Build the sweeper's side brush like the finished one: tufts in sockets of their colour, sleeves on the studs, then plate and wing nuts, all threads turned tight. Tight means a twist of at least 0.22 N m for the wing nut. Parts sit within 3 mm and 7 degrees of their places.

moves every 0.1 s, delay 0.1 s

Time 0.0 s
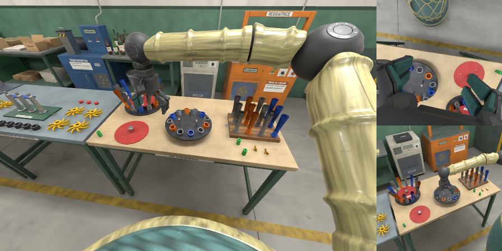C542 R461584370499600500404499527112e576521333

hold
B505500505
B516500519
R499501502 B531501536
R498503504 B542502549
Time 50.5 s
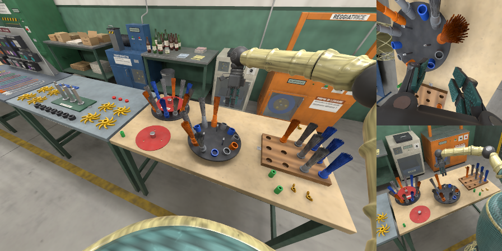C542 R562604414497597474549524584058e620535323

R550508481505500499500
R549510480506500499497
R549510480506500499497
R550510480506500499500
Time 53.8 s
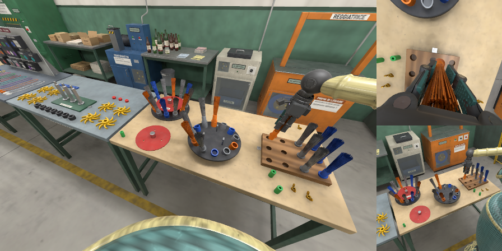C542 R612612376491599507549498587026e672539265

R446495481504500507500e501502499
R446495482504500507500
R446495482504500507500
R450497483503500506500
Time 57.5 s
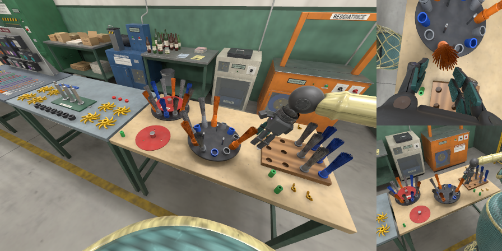C542 R582611353478596517550496587058e676541256

R551505490495500493497
R551505491494500492497
R551505491494500492500
R551505492494500492500
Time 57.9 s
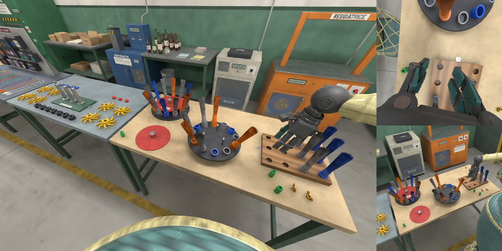C542 R604613349486599510549498587055e679544244

R549509490495500492500
R547514489495500493500
R541520487496500495500e506515483
R534525486498500497500e506519482
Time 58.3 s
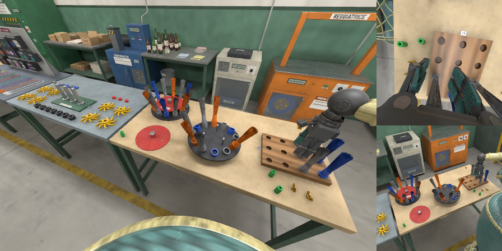C542 R625617345496600502549500587055e682547236

R526526487499500498500
R518521489
R510513493500500499460
R504506498500500499460
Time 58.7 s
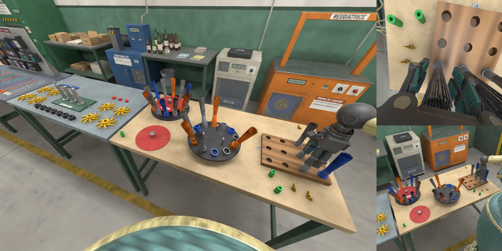C542 R637627339499600500549500587055e684554228

R500502500500500499460
R499500500500500499461
hold
hold
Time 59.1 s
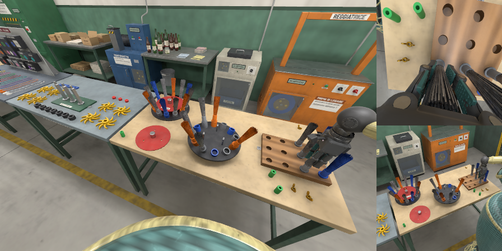C542 R639629338500600500549500587026e685555228

hold
hold
R499489500
R499479501
R497472502
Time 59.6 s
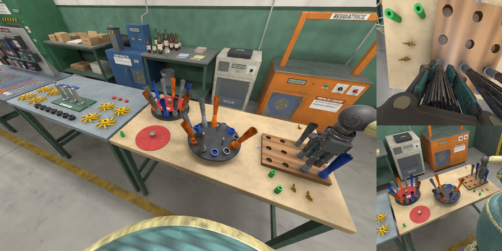C542 R639626339500600501549499587026e684555227

R493471505499500501500
R483474516498500501500
R473481527497500501500
R465487535497500502500
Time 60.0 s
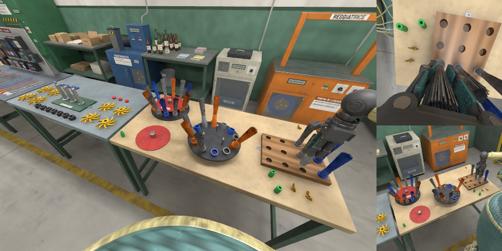C542 R634615344499600499549502587026e683549232

R462491537497500503500e485482551
R461493538497500503500e483486553
R460495539497500503500
R459496539497500503500
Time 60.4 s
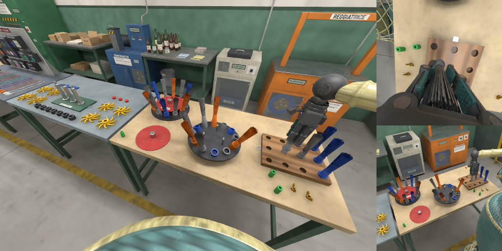C542 R617612359495600493549509587026e676541254

R459497539497500503500
R460497539497500503500
R461497539496500504500
R461497539496500504500
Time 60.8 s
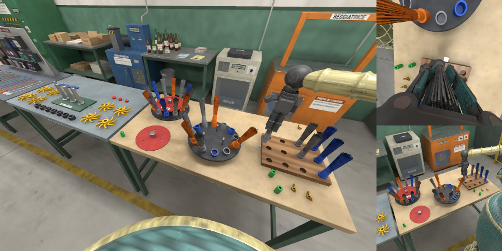C542 R599610376490599487548516586026e665536277

R460497538497500503500
R459496539497500503500
R460496539497500503500
R461497539497500503500
